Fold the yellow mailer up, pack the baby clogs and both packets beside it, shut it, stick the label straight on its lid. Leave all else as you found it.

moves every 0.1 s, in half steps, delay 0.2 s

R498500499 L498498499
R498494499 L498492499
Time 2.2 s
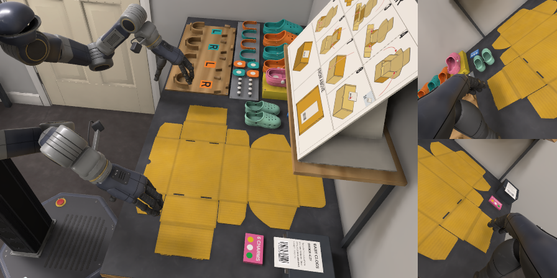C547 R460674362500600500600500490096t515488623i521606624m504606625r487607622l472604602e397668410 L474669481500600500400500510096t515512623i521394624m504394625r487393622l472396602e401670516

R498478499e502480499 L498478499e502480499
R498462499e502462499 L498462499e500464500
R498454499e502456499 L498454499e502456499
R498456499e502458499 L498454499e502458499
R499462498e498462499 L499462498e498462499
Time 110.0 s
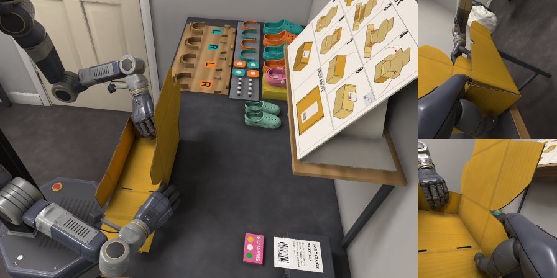C547 R470702381509573568561442554044t521527622i521585625m504585625r488583621l472586610e384677362 L457701446541591488507510599013t517469623i520443622m504438623r488439621l472435609e374688492

Ri500496500 L496498496t501471488i500509498m500504500l500504500
L496500498t501470487i499510497m500504500r500502500l500504500
Lt501469487m500504500r500501500l500504500
L498500498t501469486i499510497m500504499l500504500
L498498498m500504499r500501500l501502500
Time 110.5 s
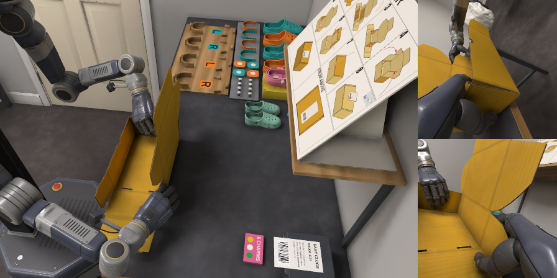C547 R470702381508573568561443554041t521528623i520584625m504582625r488577621l472578610e384677362 L457700447541591491507507600005t517466623i520447623m504444623r488442620l472441609e375688492

Li500510496
L498498498494502499500t501469485l501502499
L498498500490502499500m500504498r500502500
L498498502484502502500t501468485
L498498502480502502500
L498498502480502500500r500502499l501502500
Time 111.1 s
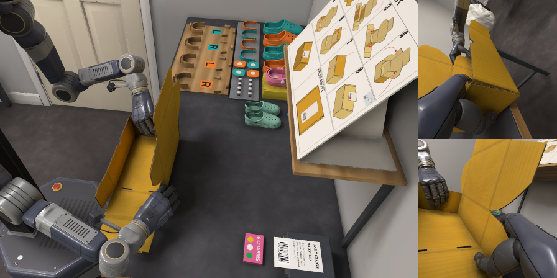C547 R470702381508573568561443554040t522528623i520584625m504582625r488577621l472578610e384677362 L457700447541591488507509599005t517466624i521448623m504445623r488443621l472442609e374688492

L500496504480502500500i500508496
L498494504480502500500i500507497
Rt493480502i501502500m500504500r500510500l500509500 L498494502t501467485l500504499
Rl500510500 L496494500490502497500i499505498m500502499
Lr500501500
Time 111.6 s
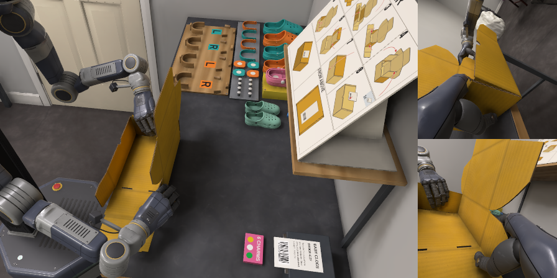C547 R470702381508573568561443554039t522529623i520583625m504582625r488577621l472578610e384677362 L457700447538590478506522597006t516468624i521449623m504446623r488443621l472440610e373688492

R496512502498500500500t493491502i500495500m500497500r500492500l500495500 Li499504499
Rt493481502i500501500m500501500r500501500l500501500 Lt502465484i500504498
Rt493491502i500495500m500497500r500492500l500497500 Lr500502499l501505499
Rt493486502i500497500r500502500l500501500
Rt493491502i500496500r500493500l501491499
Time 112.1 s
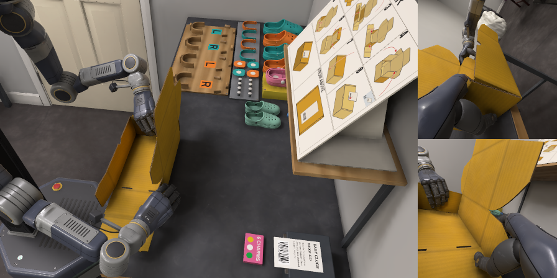C547 R470702381508573568561443554041t522528623i521584625m504584625r488581622l472585610e384677363 L457700447539589478506522597006t515469624i521450623m504446623r488443621l472440610e373688492

Rt492480502i500502500m500503500r500507500l500506498 L498496500494504497500i499503499
L498496500500504496500
L498496500504504498500
Rt493486502r500495500l500496500 L498498498510502497500i500505498m501503498
Rt493481502r500501500l500501500 L498502498509502495500m501504498r501503499
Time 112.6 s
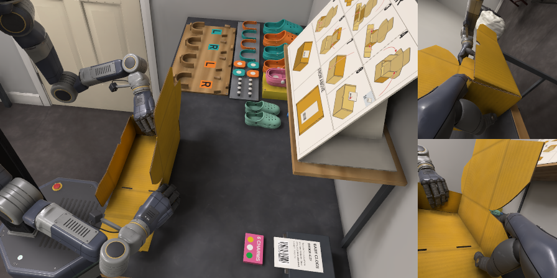C547 R470702381508573568561443554042t522528623i521584625m504585625r488584622l473587609e384677363 L457700447539590480507519598006t515468624i520449623m504446623r487443621l472440610e373688492

Rl500502500 L498506498509502495500l501505498
Rt493491502i500495500m500496500r500493500l500497500 L498514498i499507497
Rt493481502i500501500m500500499r500501500l499500500 L498518498t501469485i499508496m500505497
Rt493492502i500495500m500497500r500491500l500496500 L500522498496498498500l501503499
Rl500493500 L500530498496498500500i500508497
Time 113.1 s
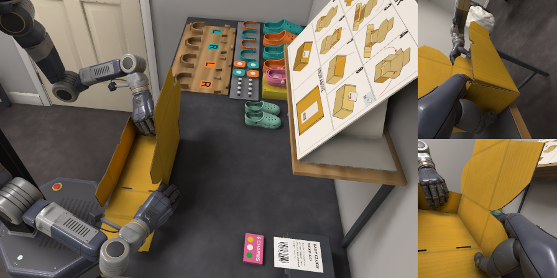C547 R470702381509573568561443554043t522527623i521584625m504585625r488584622l473587610e384677362 L457701448540591488509510599004t516465624i521447624m505445623r488443621l472442609e374688492

L500536498496498500500t503469485i500512495m500504499l501502500
Ri501496500 L500540500496500500500
L500542500i499511495
L500544500l501503499
hold
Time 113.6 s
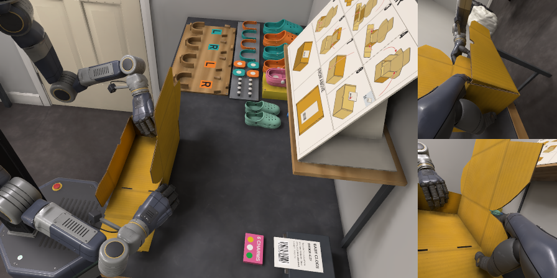C547 R470702381509573568561443554039t521529623i520584625m504582625r488576622l472578610e384676362 L456702448541590486507512599004t515466624i521448623m504445623r488443621l471442610e374688492

hold
L500540500t503476490i500507497m500502499r500501500
L500534498t502481493i500504498m500500501
L500526498500502498500t502485495i500502499m500499501r499500500
Rt494479502i501502500m500504500r500511500l500510500 L500516498502502498500t501488497i500501500m500499501l501502500
L500506498502500498500t501490497i500501500m500499500
L500496498502500496500t501491498i501500500m500499500
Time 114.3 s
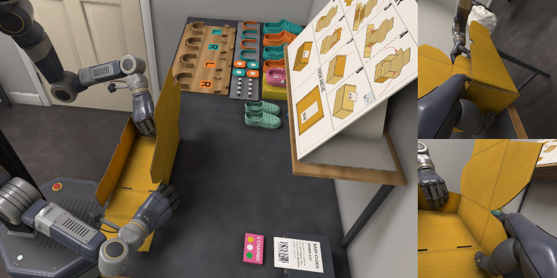C547 R470702381509573568562443554039t521529623i520584625m504582625r488575622l472578610e384677362 L456702448540591487507511599005t515466624i520447623m504444624r488443621l471442609e374688492

Rt493491501i500494500m500496500r500491499l500494500 L500492496502500496500t501492498m500499500r501500500
Rt493481501i499500500m500500499r500501500l500501500 L498490496502500498500t500493498
Rt493492502i500495500m500496500r500495500l500499500 Lt499493498m500499500
Rr500495500l500493499 Li499500500
Rt493492502 L498508500t500494498i499499500l501503499
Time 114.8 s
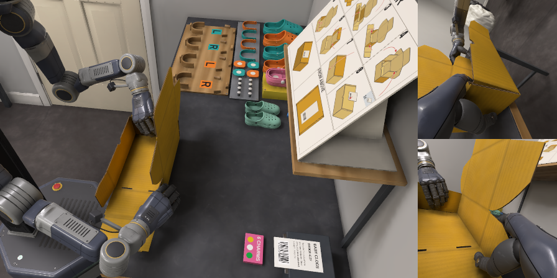C547 R470702381508573568561443554041t522528622i521584625m504583625r488580622l472584610e384677362 L456700448541591489508508599008t516467624i521446624m504443624r488443621l472442610e375688492

L500514500
L500516500
L498516498r500499500
L498522500498500500500l500501500
L500528500498500500500
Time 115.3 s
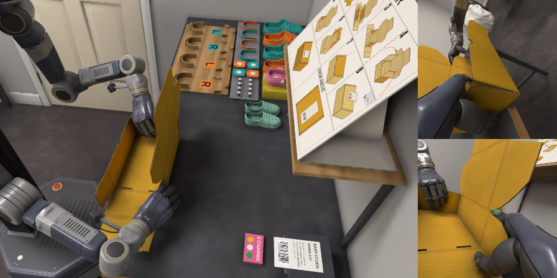C547 R470702381508573568562443554039t522529623i521583625m504581625r488575622l472577609e384677362 L456702448541591489508508599009t516468624i520445624m504442624r488443621l472443609e374688492

L500530500m500499501
L500534500t500494499
L500534502
L500534502
hold
